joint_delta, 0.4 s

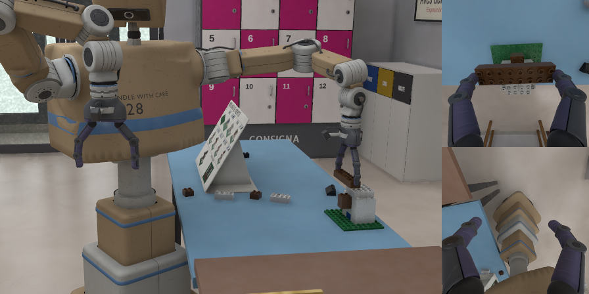R joints 139 35 -115 128 -70 32 -46, 311 -243 294, 0 0 -100, -69 -73 0, 110, tips 0 -63 146, 0 63 146. L joints 109 59 -119 78 -78 11 80, 399 504 153, 0 0 -100, -88 47 1, 120, tips 0 69 147, 0 -68 148. Torso joints 481. Base. Camera 1378 -783 629, -75 61 -24, 63 78 1

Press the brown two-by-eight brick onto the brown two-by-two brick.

R497497497493499500494499t500500500i500500500 L498496499493502503498485t500459502i500562497 B500500500
